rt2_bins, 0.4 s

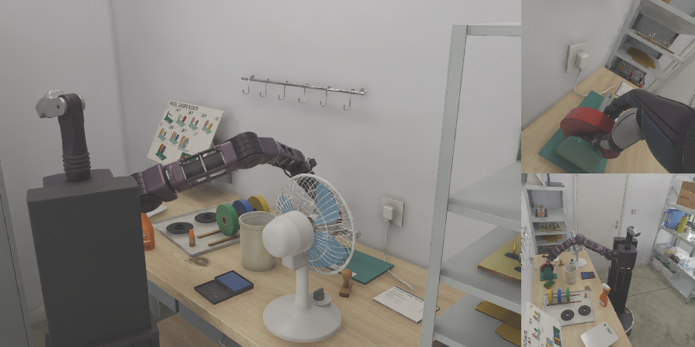R 49 -750 163, 9 -26 -96, -95 -32 0, 25, tips 13 18 105, 20 55 106, 5 56 105, -9 36 47, -18 35 43. Base. Camera -1240 52 783, 87 -38 -31, -41 -91 -1

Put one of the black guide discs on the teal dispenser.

0 130 135 151 127 128 135 73 128 119 128 128 141 128 128 141 128 128 127 132 128 127 131 128 128 128
